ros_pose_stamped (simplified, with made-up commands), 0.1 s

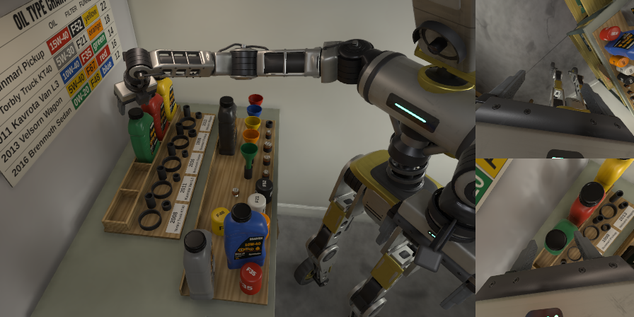R 560 -586 259, 11 -49 -86, -98 -21 -1, 73. L 333 216 354, 0 0 -100, 0 -100 0, 110. Base. Camera 690 278 812, -36 -62 -69, -86 50 0
right_pose: {position: {x: 0.5605, y: -0.5862, z: 0.2594}, orientation: {x: 0.751, y: -0.608, z: 0.204, w: 0.161}}
right_gripper: {position: 0.0727}
left_pose: {position: {x: 0.3331, y: 0.2162, z: 0.3538}, orientation: {x: 1.000, y: 0.000, z: 0.000, w: 0.000}}
left_gripper: {position: 0.1100}
base: {forward: 0.0000, left: 0.0000, turn_left: 0.000}

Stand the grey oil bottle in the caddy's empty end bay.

right_pose: {position: {x: 0.5612, y: -0.5650, z: 0.2834}, orientation: {x: 0.764, y: -0.592, z: 0.205, w: 0.153}}
left_pose: {position: {x: 0.3330, y: 0.2162, z: 0.3541}, orientation: {x: 1.000, y: 0.000, z: 0.000, w: 0.000}}
